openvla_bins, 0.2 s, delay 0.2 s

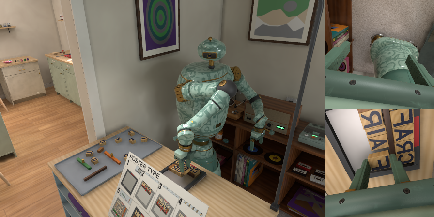R 115 303 1181, 3 90 43, 72 -32 61, 39. L 659 259 1621, 4 90 42, -76 30 -57, 110. Base. Camera 1711, -4 -90 -42

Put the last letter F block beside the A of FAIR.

130 134 131 128 128 128 69 128 128 128 128 128 128 255 128 128 128
